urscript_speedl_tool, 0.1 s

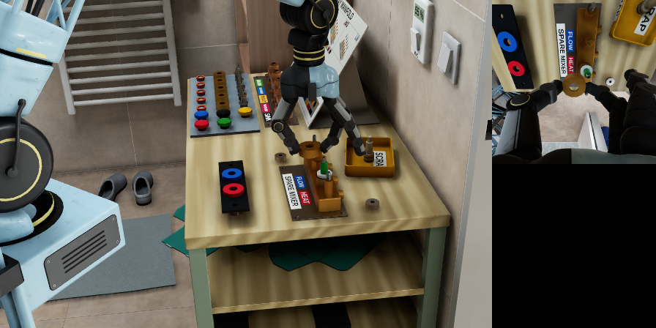R 96 587 1160, 0 100 1, 100 0 2, 38, tips 0 -31 176, 30 98 175, 0 29 177, -30 98 175. Camera 724, -3 47 88, 100 6 0

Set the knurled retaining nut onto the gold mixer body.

speedl(in_tool([0.011, 0.089, 0.003, -0.07, 0.01, -1.27]), a=5)
rq_move(216)
set_thumb([0.000, 0.000, 0.000])
set_index([0.000, -0.028, 0.011])
set_middle([0.000, 0.000, 0.000])
set_ring([0.000, -0.016, -0.003])
